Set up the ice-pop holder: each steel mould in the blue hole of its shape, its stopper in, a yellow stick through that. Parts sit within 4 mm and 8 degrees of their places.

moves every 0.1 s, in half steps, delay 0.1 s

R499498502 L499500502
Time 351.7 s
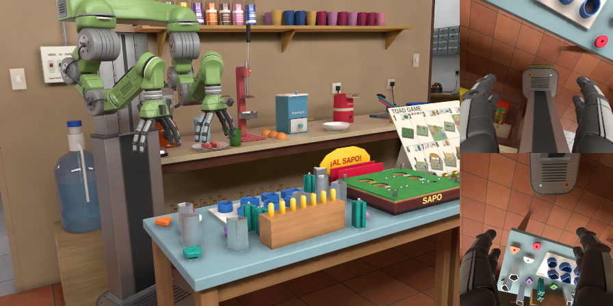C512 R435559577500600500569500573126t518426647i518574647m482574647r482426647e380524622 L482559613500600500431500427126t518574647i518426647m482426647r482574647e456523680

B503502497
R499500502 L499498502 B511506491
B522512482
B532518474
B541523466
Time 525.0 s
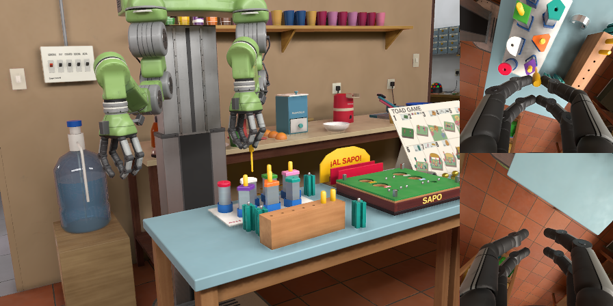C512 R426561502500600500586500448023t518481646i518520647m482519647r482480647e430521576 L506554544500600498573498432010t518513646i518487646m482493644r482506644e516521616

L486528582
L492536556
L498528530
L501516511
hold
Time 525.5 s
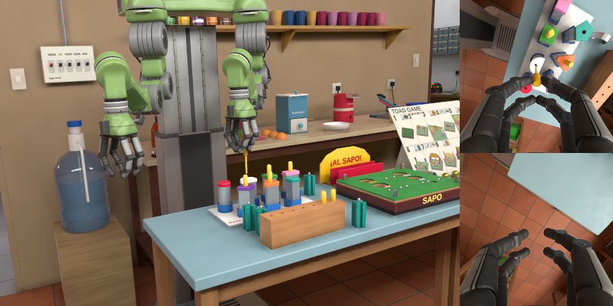C512 R426561502500600500586500448023t518481646i518520647m482519647r482480647e430521576 L504561557500600499573499432010t518513646i518487646m482493644r482506644e517527628

L500502503
hold
hold
L502508504t500492497i500511496m500504498r500496498
L502518504t500491497i500512496m500505498r500494498
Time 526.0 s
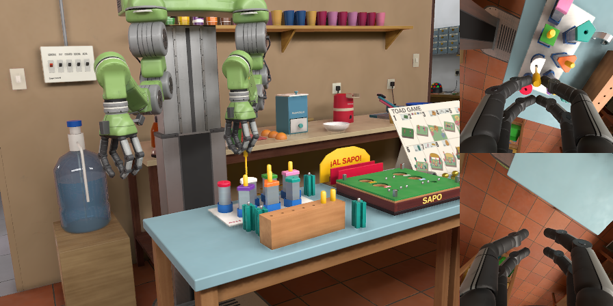C512 R426561502500600500586500448023t518481646i518520647m482519647r482480647e430521576 L504562557500600500573499432010t518513646i518487646m482493644r482506644e517527628

L502526504
L500534503i500513495m500506498
L500548503
L500558503
L500556503
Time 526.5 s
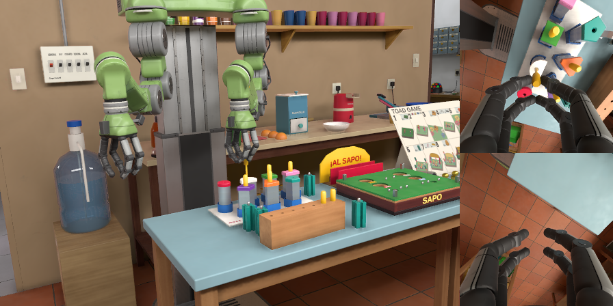C512 R426561502500600500586500448023t518481646i518520647m482519647r482480647e430521576 L504573557501600500573499432010t518512646i518487646m482493644r482505644e517536629

L500548503
L500530503
L502516504t500494497i500510496m500504498r500496498
L502506504t500498499i500503499m500501499r500499499
Lt500501500i500499500m500499500r500501500
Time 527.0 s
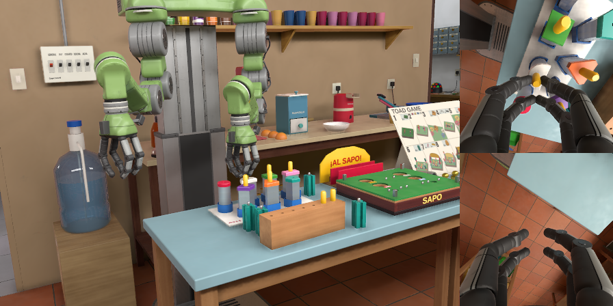C512 R426561502500600500586500448023t518481646i518520647m482519647r482480647e430521576 L504580557501600500573499432010t518512646i518487646m482493644r482506644e517540630

L500502503t500501500m500499500r500501500
Lt500502500i500498500m500498500r500502500
Lt500502500m500498500r500502500
Li500498500
L500498503t500503500i500497500m500497500r500503500
